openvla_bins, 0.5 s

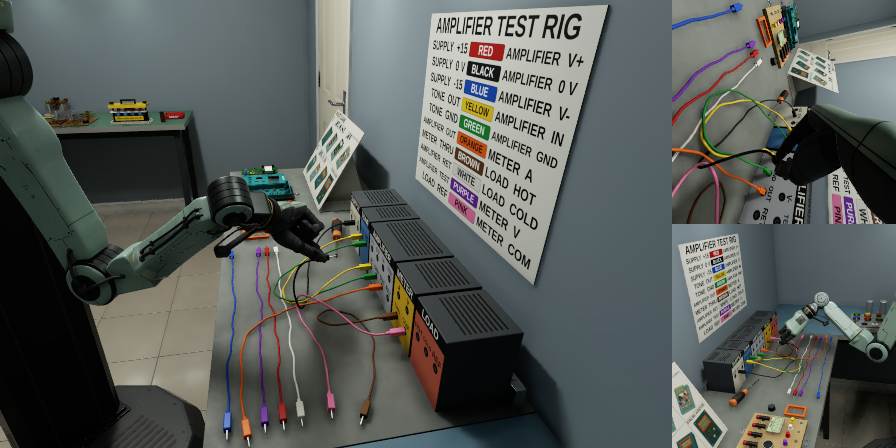R -38 65 898, 69 65 33, 0 -45 89, 0, tips 15 45 149, 24 68 151, 8 55 76, -13 52 68. Base. Camera 576, 1 -90 -44

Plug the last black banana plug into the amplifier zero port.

177 131 149 126 109 116 0 128 128 128 128 128 128 128 128 128 128 128 128 128 128 128
